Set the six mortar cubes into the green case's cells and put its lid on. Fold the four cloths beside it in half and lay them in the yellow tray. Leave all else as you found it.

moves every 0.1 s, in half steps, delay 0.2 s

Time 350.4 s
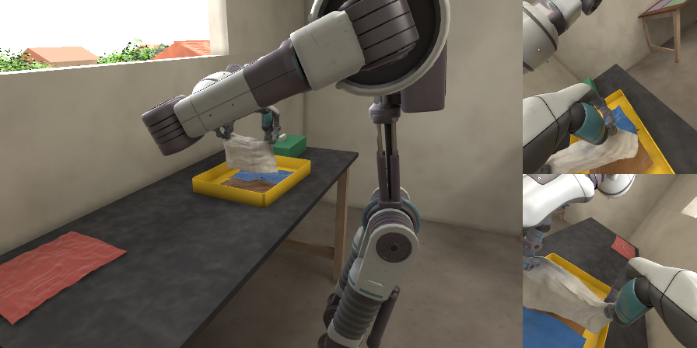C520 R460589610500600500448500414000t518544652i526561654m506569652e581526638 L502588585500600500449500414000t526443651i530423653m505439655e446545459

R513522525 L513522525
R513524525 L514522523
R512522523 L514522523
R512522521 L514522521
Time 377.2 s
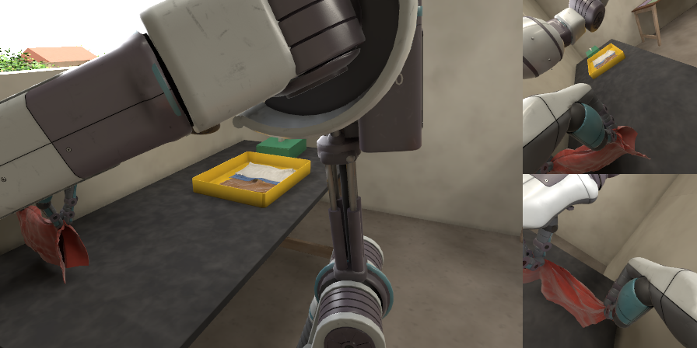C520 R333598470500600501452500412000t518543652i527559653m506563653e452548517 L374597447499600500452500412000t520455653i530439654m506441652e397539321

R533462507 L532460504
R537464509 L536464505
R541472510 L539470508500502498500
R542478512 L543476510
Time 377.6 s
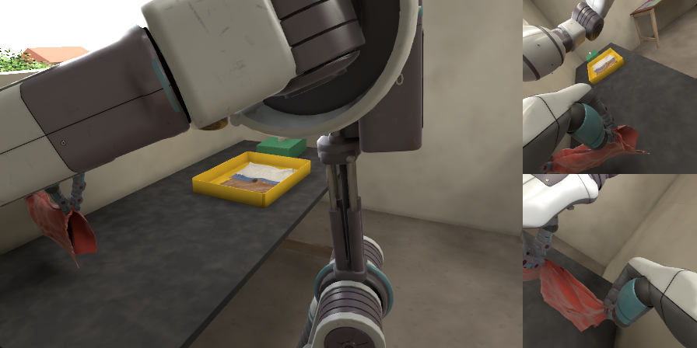C520 R341588471499600500451500413000t518543652i527559653m506563653e457547524 L382587447499600500451500413000t520455653i530439654m506441652e397535319

R546486513500502498500 L546484515
R549490518e539496538 L548488516
R551494518 L550492516500502500500
R551494518 L552494516e496496509
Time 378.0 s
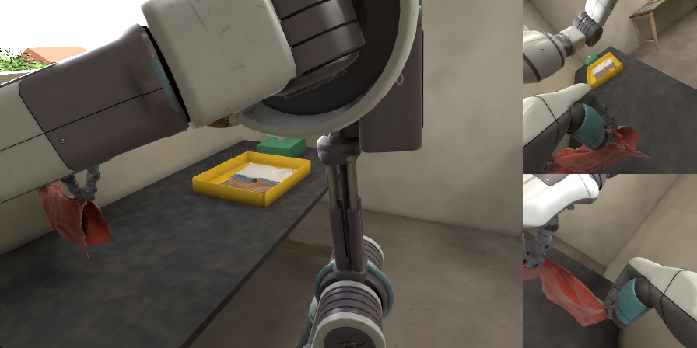C520 R350583474500600500450500413000t518543652i527559653m506563653e464547531 L391582450500600500450500413000t520455653i530439654m506441652e396534319

R551496518 L552496516
R551494520 L552494516500500498500
R553496519 L552494516500502498500
R551496518498502498500 L551496518
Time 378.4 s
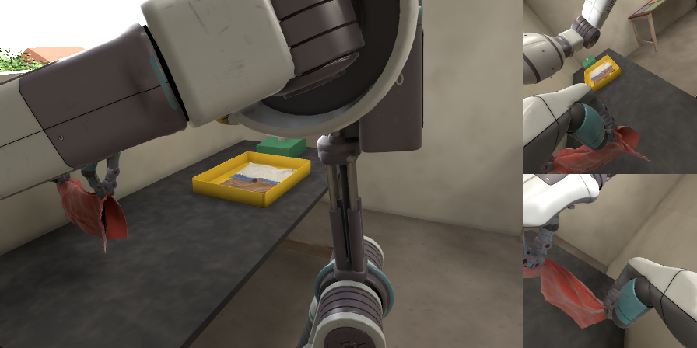C520 R361582478499600500450500414000t518543652i527559653m506563653e474546539 L402580453499600500450500414000t520455653i530439654m506441652e396534321

R546496517 L546496517
R538496514 L538496512
R527498509500500500500 L527498507
R517500505 L519498506
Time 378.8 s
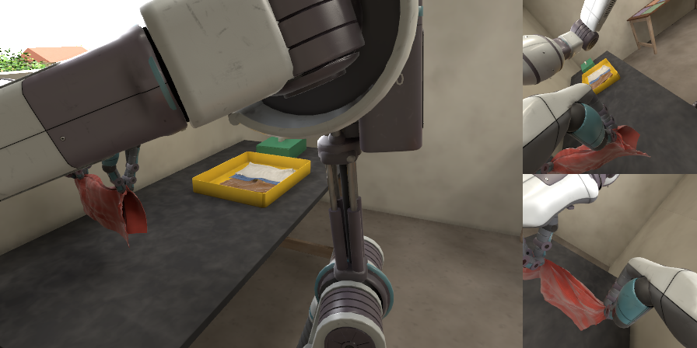C520 R372581481500600500449500414000t518543652i527559653m506563653e484546545 L413579457500600500449500414000t520455653i530439654m506441652e395535324

hold
R502500500
hold
hold
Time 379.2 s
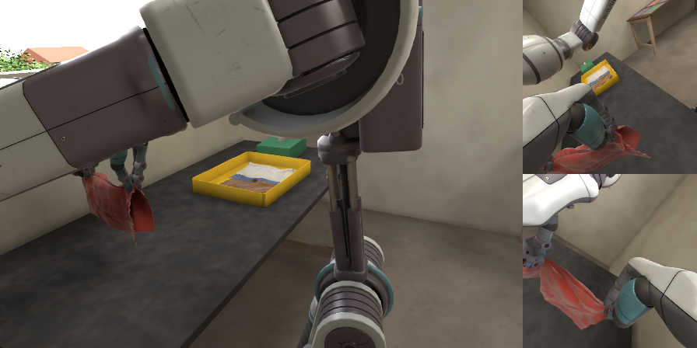C520 R375580482500600500449500414000t518543652i527559653m506563653e488546548 L416579458500600500449500414000t520455653i530439654m506441652e395535325

hold
hold
R500498500
R498498500 L500498500
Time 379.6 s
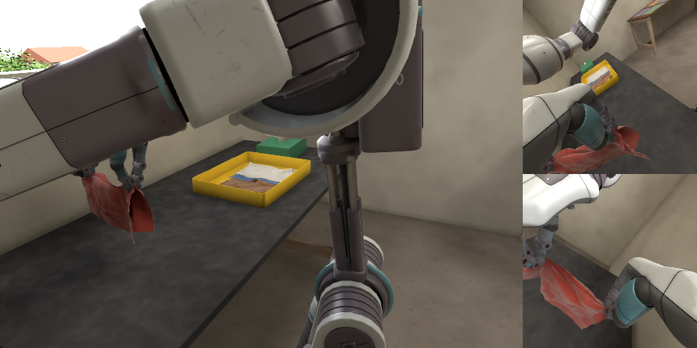C520 R375580482500600500449500414000t518543652i527559653m506563653e488546547 L416579458500600500449500414000t520455653i530439654m506441652e395535325

R498498500
hold
hold
hold
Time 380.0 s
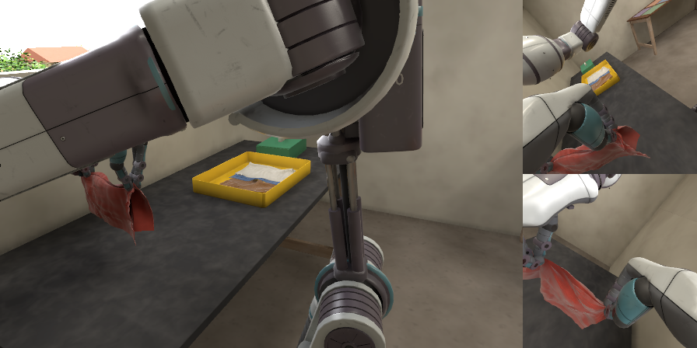C520 R375580482500600500449500414000t518543652i527559653m506563653e488546547 L416578458500600500449500414000t520455653i530439654m506441652e395535325

B500498500
B499495500
B498491500
B497486500
B496482500
B495479500
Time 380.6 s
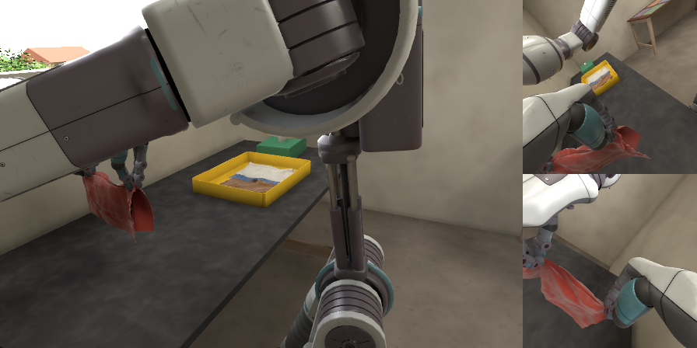C520 R376580484500600500449500414000t518543652i527559653m506563653e488546549 L417579459500600501449501414000t520455653i530439654m506441652e396535327

B495475500
B494472500
B494469500
B493467500
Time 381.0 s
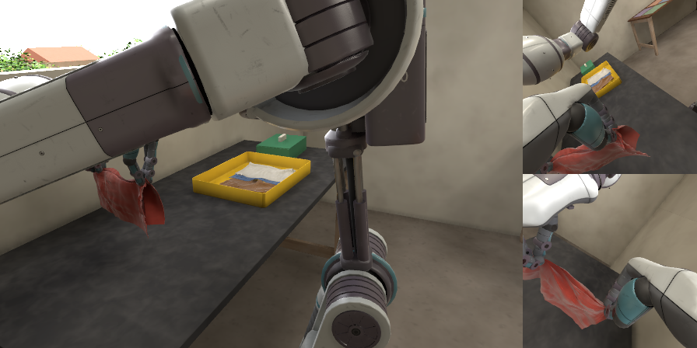C520 R380580492500600500449500414000t518543652i527559653m506563653e493546557 L421578467500600501449501414000t520455653i530439654m506441652e400535335

B492465500
B492464501
L500500500 B492462501
B492461500
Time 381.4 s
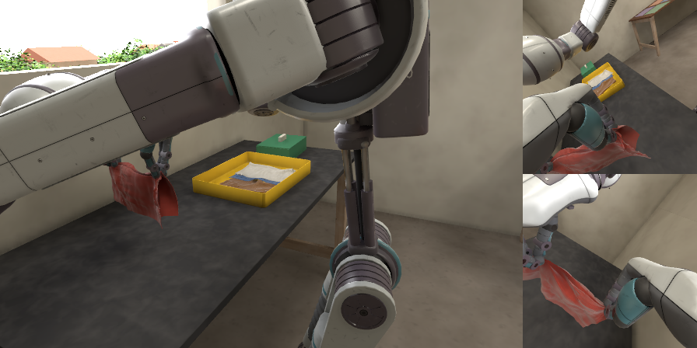C520 R387580504500600500449500414000t518543652i527559653m506563653e500546570 L428579480500600500449500414000t520455653i530439654m506441652e407535347

B492461500
B492462500
B492462500
B492463500
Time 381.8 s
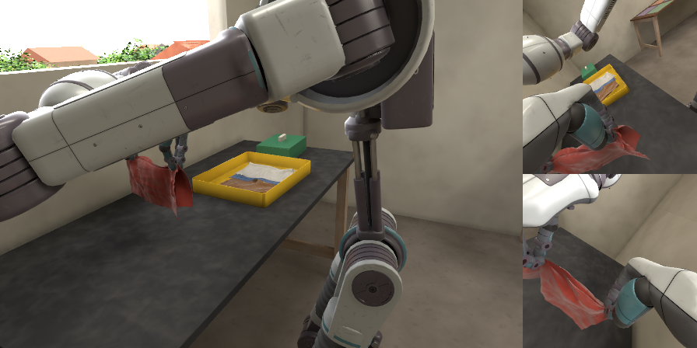C520 R395580519500600500449500414000t518543652i527559653m506563653e508546584 L436579494500600500449500414000t520455653i530439654m506441652e415535362

B492464500
B493466500
B493468500
B494471500
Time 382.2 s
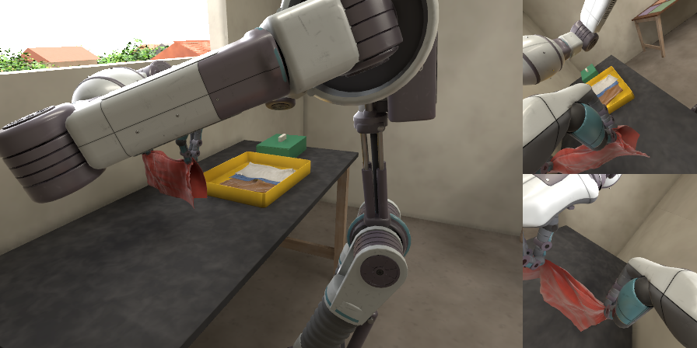C520 R403580533500600500449500414000t518543652i527559653m506563653e515546599 L444579509500600500449500414000t520455653i530439654m506441652e423535376

B495474500
B495478500
B496481500
B497485500
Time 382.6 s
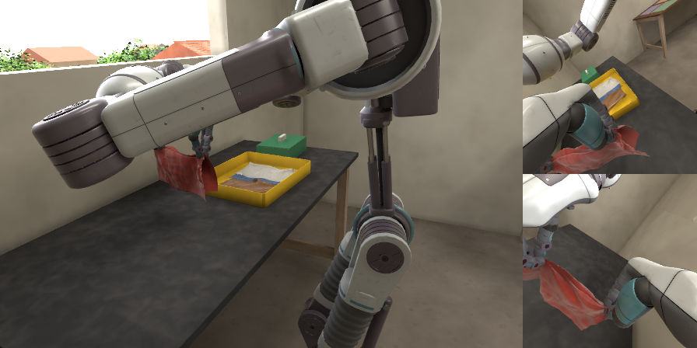C520 R409580544500600499449500414000t518543652i527559653m506563653e522546610 L450579519500600500449500414000t520455653i530439654m506441652e429535388

B498489500
B498493500
hold
hold
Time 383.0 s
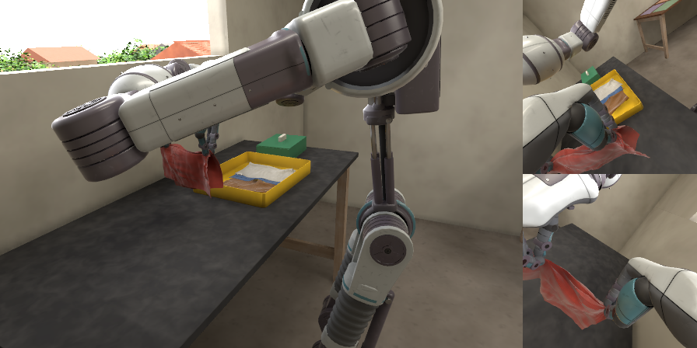C520 R412580551500600499449499414000t518543652i527559653m506563653e525546616 L453579526500600500449500414000t520455653i530439654m506441652e433535394

hold
hold
hold
hold
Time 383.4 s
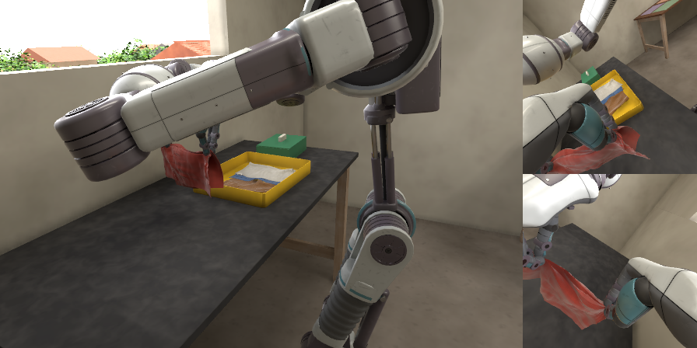C520 R413580551500600500449500414000t518543652i527559653m506563653e525546617 L454579527500600500449500414000t520455653i530439654m506441652e433535394

hold
R508492510 L508494510
R518490520 L518492522
R531492537 L534494535500500502500
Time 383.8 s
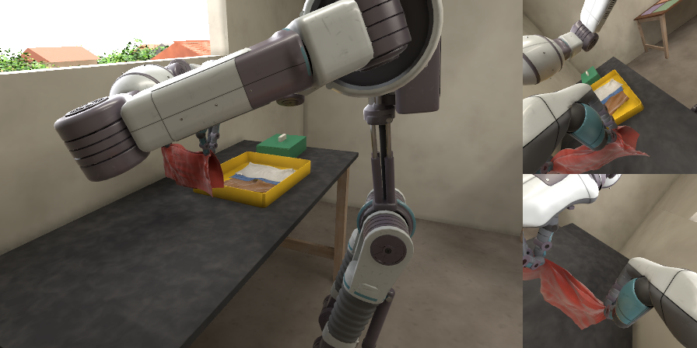C520 R413580551500600500449500414000t518543652i527559653m506563653e525546617 L454579527500600500449500414000t520455653i530439654m506441652e433535394

R542500547500500500500 L544500545
R547498552 L547500552
R547500550 L545498550
R544498547500500500500 L546498548
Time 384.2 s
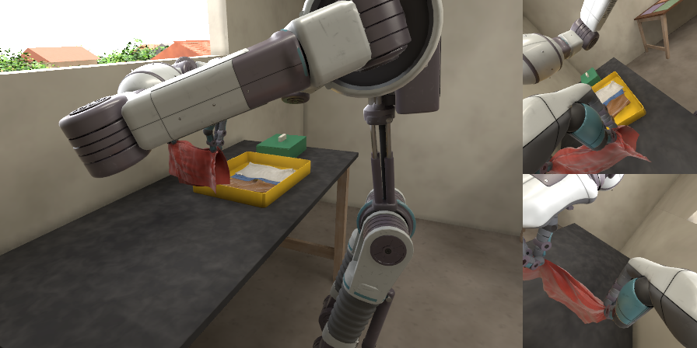C520 R417579557500600500449500414000t518543652i527559653m506563653e532544621 L459578532500600500449500414000t520455653i530439654m506441652e432536402

R544498547 L546500548
R544498547 L546500548e497500556
R545500550 L545500550
R543500549 L543498549
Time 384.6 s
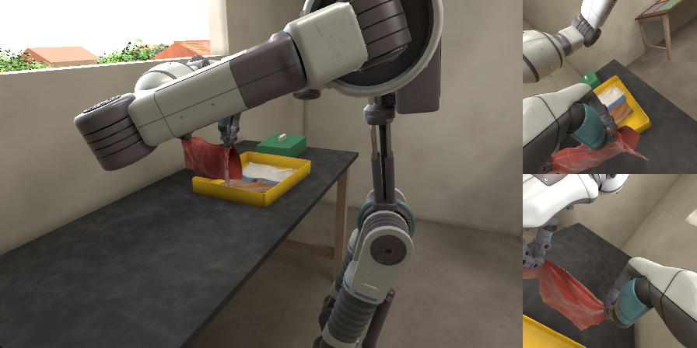C520 R429578568499600500449500414000t518543652i527559653m506563653e545541626 L470577544499600500449500414000t520455653i530439654m506441652e431537414

R543500551 L543500549
R541500551e551470518 L543500551
R539500552 L541500553
R538502554 L538500554
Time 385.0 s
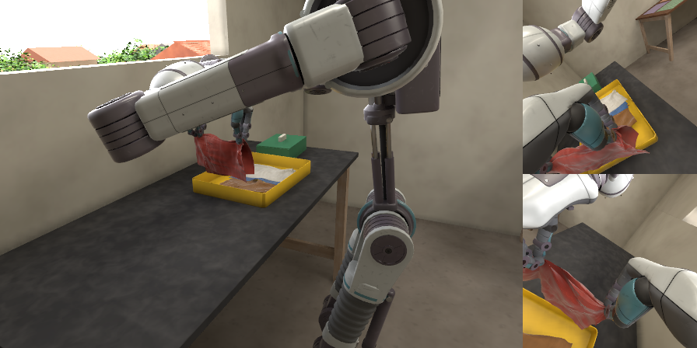C520 R438578579499600500449499414000t518543652i527559653m506563653e556537630 L479578554499600500449500414000t520455653i530439654m506441652e432538427

R536504554 L538504554
R534502556 L536504556
R533502558 L534502556
R533504558 L534502556
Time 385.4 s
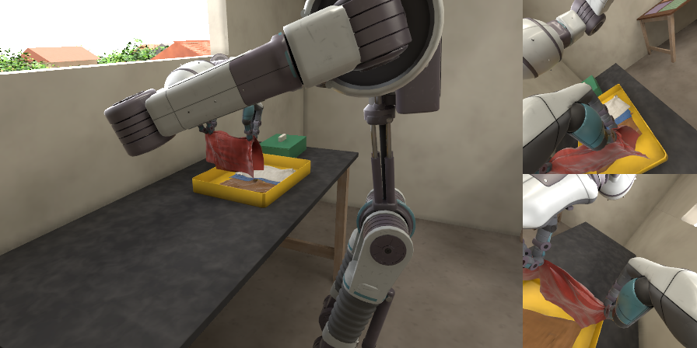C520 R447579590499600500449500414000t518543652i527559653m506563653e567531634 L488578566500600500449500414000t520455653i530439654m506441652e434539440

R534504556 L534504556e514496562
R534502556 L534504556
R533504558 L533502558
R532502557 L535502558e513468560
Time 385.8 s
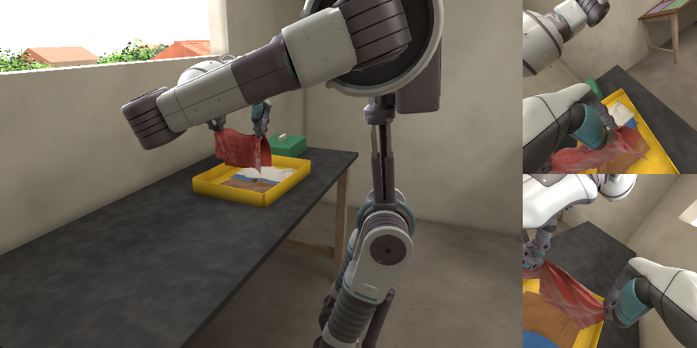C520 R453579601499600500449500414000t518543652i527559653m506563653e575526635 L494578576500600500449500414000t520455653i530439654m506441652e438539453

R532504555 L536504556e511458559
R532506555 L534506556e519476557
R534514556 L534512554e526500554
R532516555 L530514553
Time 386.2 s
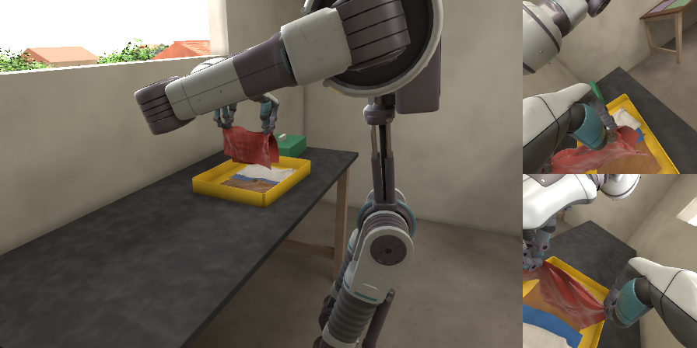C520 R461580615499600500449500414000t518543652i527559653m506563653e583521636 L503579590499600500449499414000t520455653i530439654m506441652e441533467

R528518552 L530520553
R528524552 L530526553
R527526550 L529526551
R524528545 L524524545
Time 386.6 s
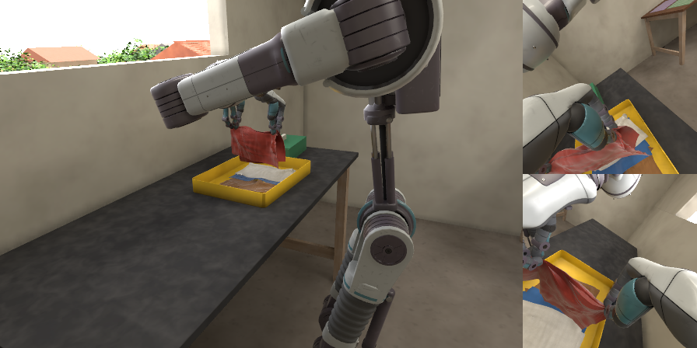C520 R468583625500600500449500414000t518543652i527559653m506563653e588517637 L509582600499600500449500414000t520455653i530439654m506441652e448534478

R519522536 L519522536e533522531
R515518525 L515518525e527524520
R511512518502500500500 L509512516
L504504509
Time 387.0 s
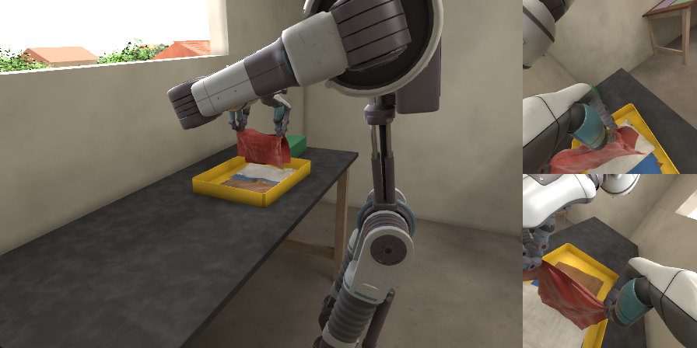C520 R474589636500600500449500414000t518543652i527559653m506563653e590515637 L515588612499600500449499414000t520455653i530439654m506441652e455537487

hold
hold
hold
hold
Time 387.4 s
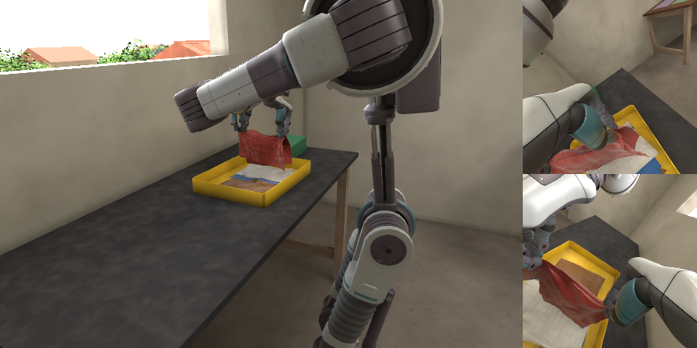C520 R475590638499600500449500414000t518543652i527559653m506563653e591515637 L517590614499600500449500414000t520455653i530439654m506441652e458539489

hold
hold
hold
hold
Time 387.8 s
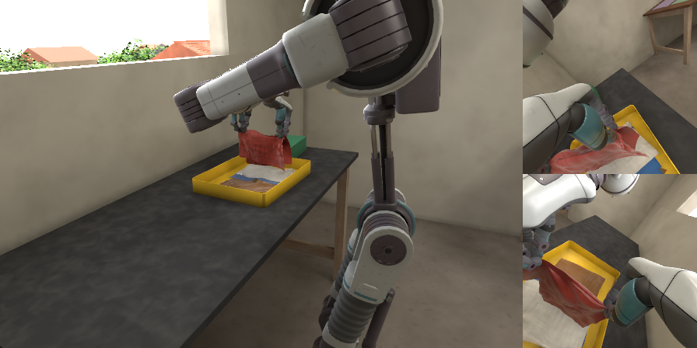C520 R475590638500600501449500414000t518543652i527559653m506563653e591515637 L517590614499600500449500414000t520455653i530439654m506441652e457539489

L500498500
R500502500 L500500498
R499508496 L499506496
R498516491 L498516491
R494524487498500500500 L494524487
R493526484 L493528482
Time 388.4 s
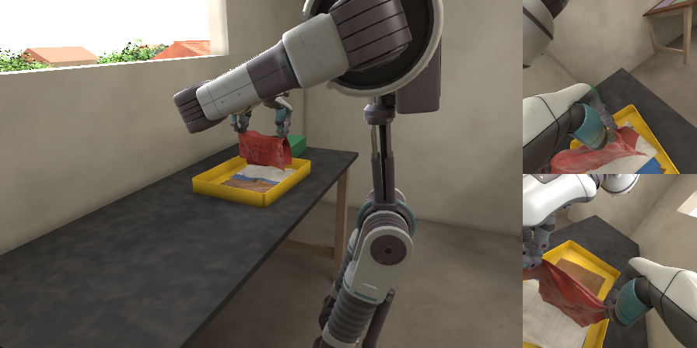C520 R475591638499600501449500414000t518543652i527559653m506563653e591515636 L516590613499600500449500414000t520455653i530439654m506441652e457540488

R491528482e490510500 L492528480498500498500
R490526480 L490526478
R488524477 L488524477
R489522475 L488522477
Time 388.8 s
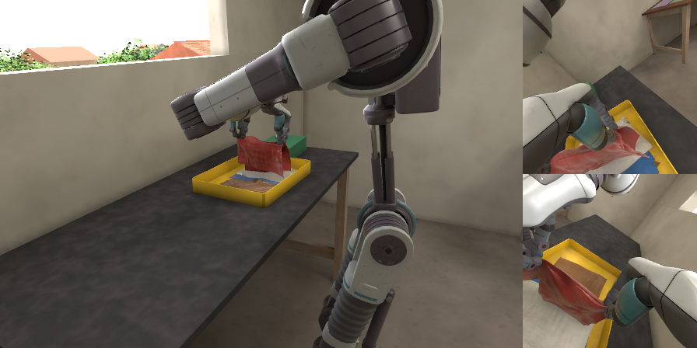C520 R473597634500600500449500414000t518543652i527559653m506563653e589518636 L515596609500600500449500414000t520455653i530439654m506441652e456543485

R487520475 L487520475
R487518475 L487518473
R485518473 L485518473
R485518473 L483518472
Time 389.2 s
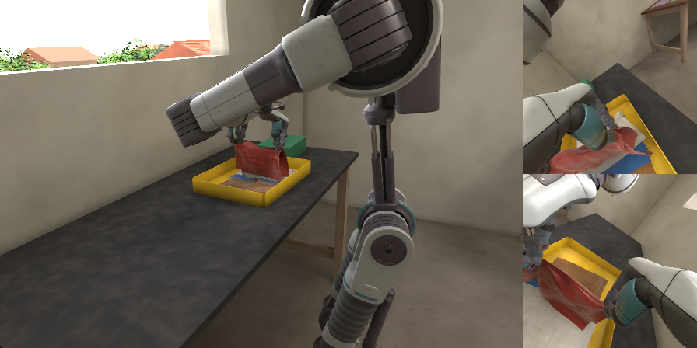C520 R470602629500600500449500414000t518543652i527559653m506563653e587521636 L512601604500600500449500414000t520455653i530439654m506441652e454546479

R485518473 L485518473
R485516473 L485518473e487502473
R485516471 L485518473
R485516473 L485516473
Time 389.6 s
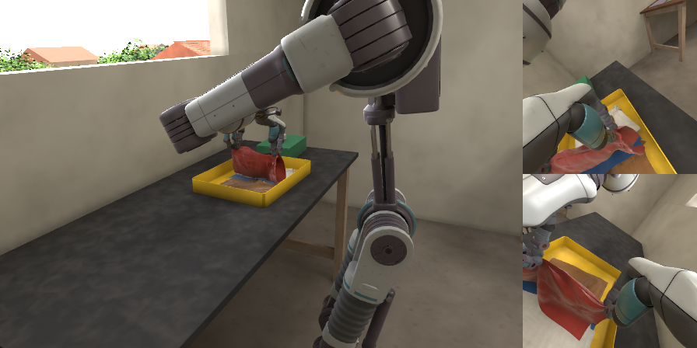C520 R468605624500600500449500414000t518543652i527559653m506563653e585525635 L509604599500600500449500414000t520455653i530439654m506441652e451548473

R485518473 L487516471
R483516472 L483516472
R483514472 L483516472
R485516473 L485516473
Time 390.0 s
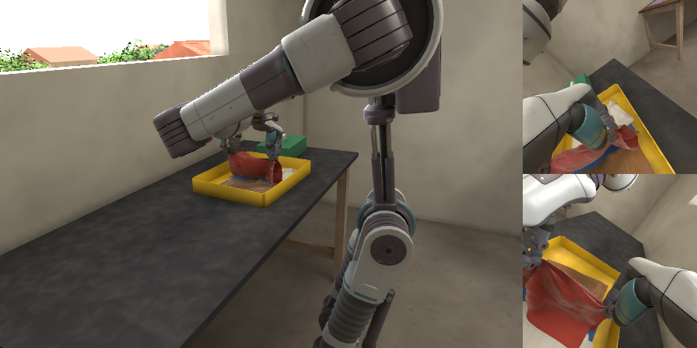C520 R464609617500600500449500414000t518543652i527559653m506563653e582529634 L506608592500600500449500414000t520455653i530439654m506441652e449550467

R485518473 L485518473
R485518475 L485518473
R487520473 L485520473
R487520473 L487520475
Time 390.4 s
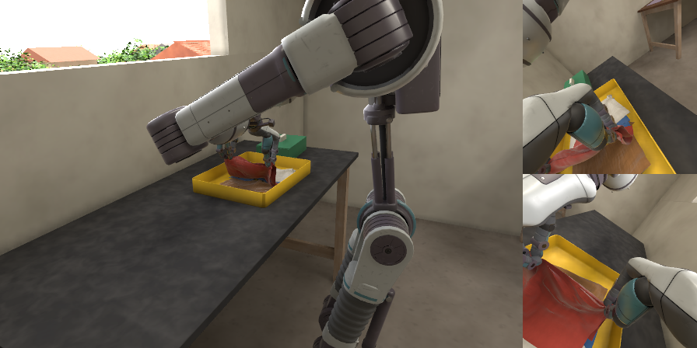C520 R460613611500600500449500414000t518543652i527559653m506563653e579533633 L502612587500600500449500414000t520455653i530439654m506441652e447552461

R487520475 L487522475
R484520477e485514495 L487522475
R487522475e483514495 L485522475
R487522475e483516495 L485520475
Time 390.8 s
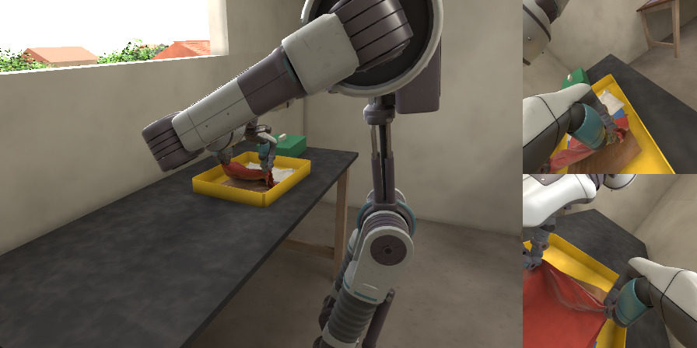C520 R457617606500600500449500414000t518543652i527559653m506563653e576537632 L499616581500600500449500414000t520455653i530439654m506441652e445554455

R487522475 L487520475
R487522475 L487522475e495502475
R485518475 L486520477
R485520475500500500500 L486520477
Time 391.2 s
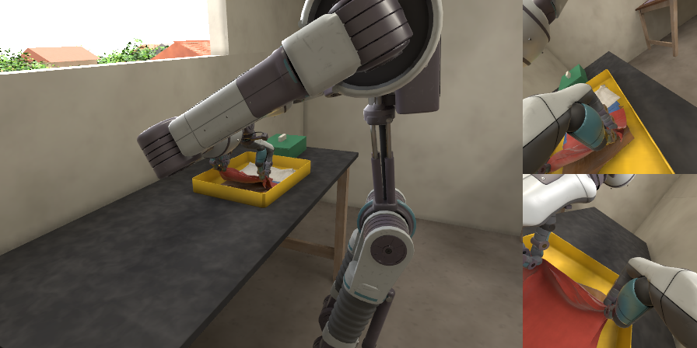C520 R454622600500600500449500414000t518543652i527559653m506563653e573541631 L496621576500600500449500414000t520455653i530439654m506441652e444556449

R487524475 L487526473
R486520477 L487522475
R488516479 L488516479
R491516482 L491514482
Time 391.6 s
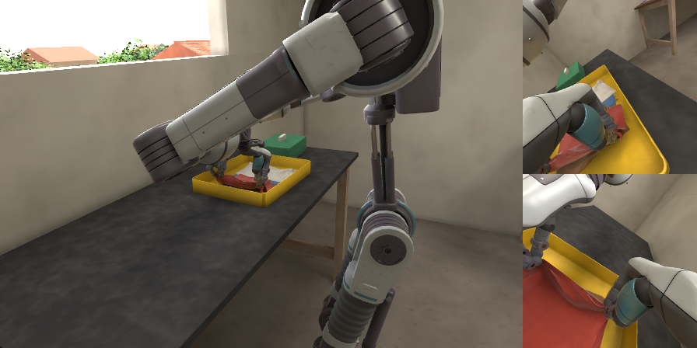C520 R451626595500600500449500414000t518543652i527559653m506563653e570545629 L493625570500600500449500414000t520455653i530439654m506441652e444557443

R494510489 L494510489
R496506491 L495506493
hold
L498502498
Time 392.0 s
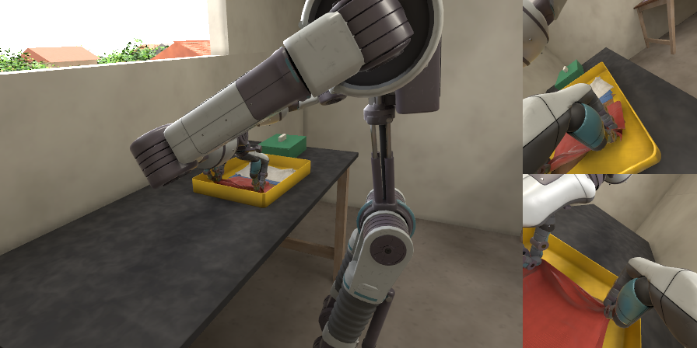C520 R449629592500600500449500414000t518543652i527559653m506563653e567548627 L491628567500600500449500414000t520455653i530439654m506441652e443558439

hold
L500500500
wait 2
R502500500
L502500500
hold
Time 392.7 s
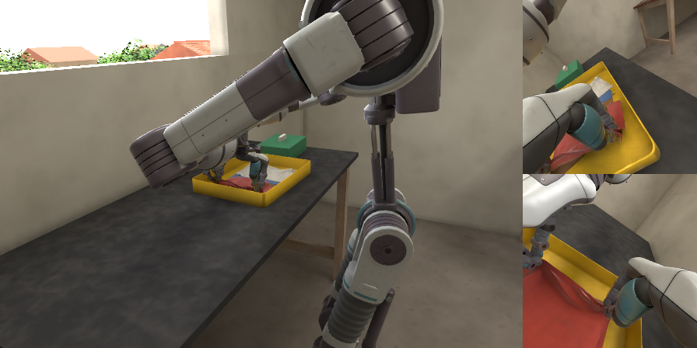C520 R449629591500600500449500414000t518543652i527559653m506563653e567548627 L491628567500600500449500414000t520455653i530439654m506441652e443558439

hold
hold
R500490500 L500490502
R502480502 L501480504
R503466507 L503466507
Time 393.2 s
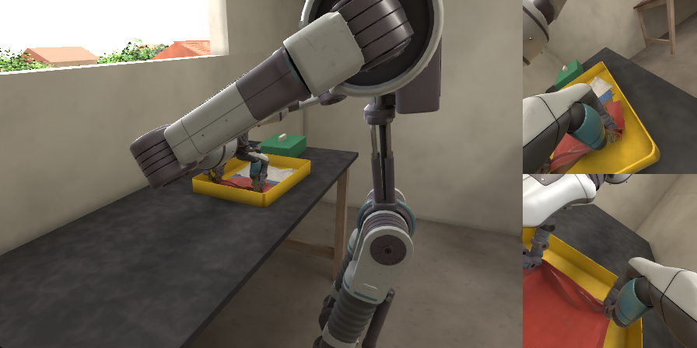C520 R449629591500600500449500414000t518543652i527559653m506563653e567548627 L491628567500600500449500414000t520455653i530439654m506441652e443558439

R506460509500500498500 L507460507
R506456511 L507456507
R504456509 L505456507e488476510
R503456505 L503454507e486474507
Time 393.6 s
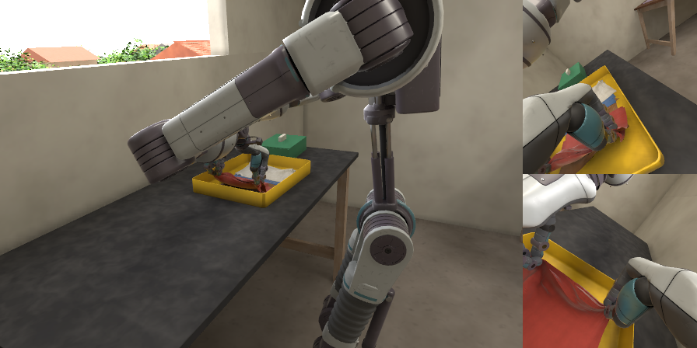C520 R450622593500600500449500414000t518543652i527559653m506563653e569545629 L492621568500600500449500414000t520455653i530439654m506441652e442555440

R502454502 L501454504e487476506
R500454500 L502456500
R498454498 L501456496
R496454497 L497454495
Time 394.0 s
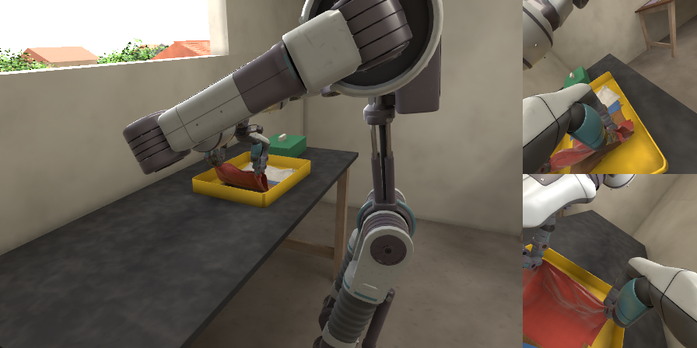C520 R451612594500600500449500414000t518543652i527559653m506563653e570540631 L493611569500600500449500414000t520455653i530439654m506441652e440550442

R497454495 L497454495
R495456493e496480507 L495456493500500500500
R494458491 L494458489
R491460484 L493460484
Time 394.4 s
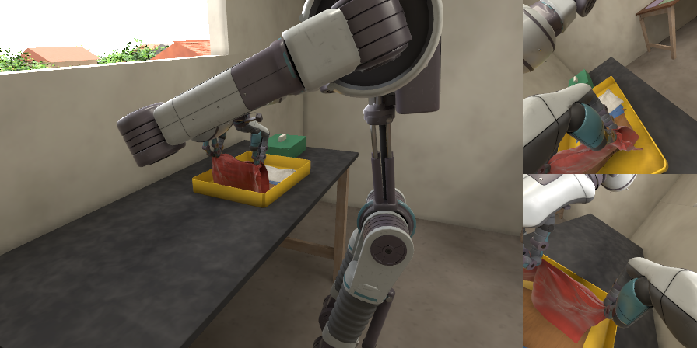C520 R450602593500600500449500414000t518543652i527559653m506563653e570537632 L492601568500600500449500414000t520455653i530439654m506441652e437546442

R489460482 L491460482
R489464484 L491464482
R493470486 L493472484
R496480489 L494480489e492482488
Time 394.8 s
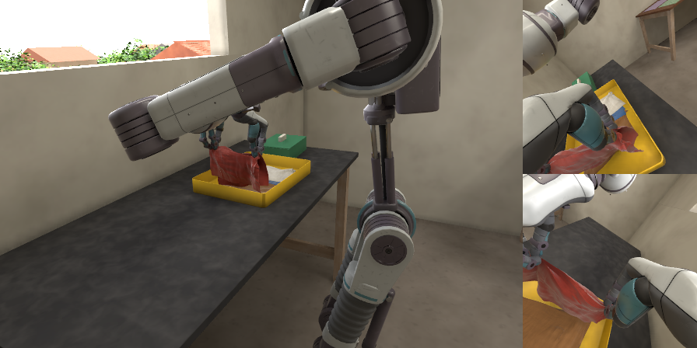C520 R448595590500600500449500414000t518543652i527559653m506563653e568535633 L491594565500600500449500414000t520455653i530439654m506441652e435542439

R495486493 L495486493
L498492498
L500498500
hold
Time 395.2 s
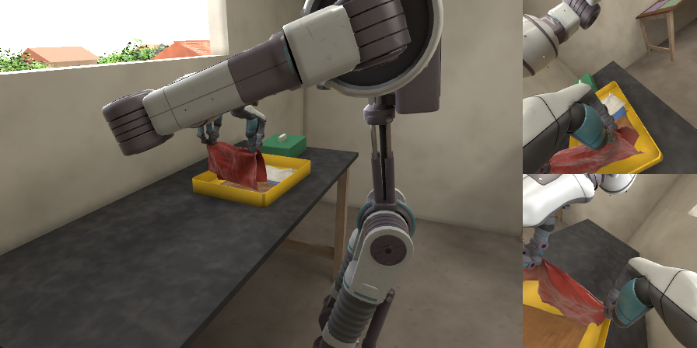C520 R447589588500600500449500414000t518543652i527559653m506563653e567534633 L489589563500600500449500414000t520455653i530439654m506441652e433538436

hold
hold
hold
L500502500
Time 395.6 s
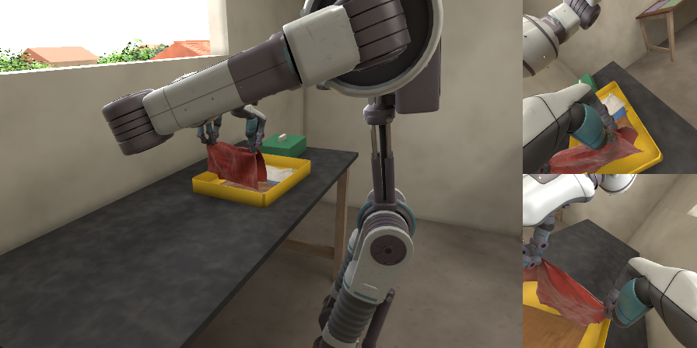C520 R447589588500600500449500414000t518543652i527559653m506563653e567534633 L489588563500600500449500414000t520455653i530439654m506441652e433538437

L498502500
hold
R498500500
hold
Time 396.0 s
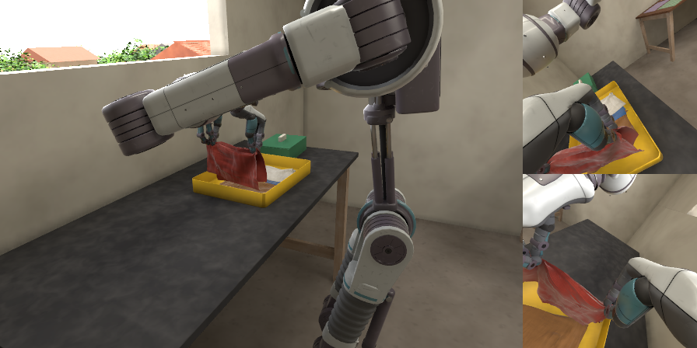C520 R447590588500600500449500414000t518543652i527559653m506563653e567534633 L489589563500600500449500414000t520455653i530439654m506441652e433538436

R500500500
hold
hold
hold
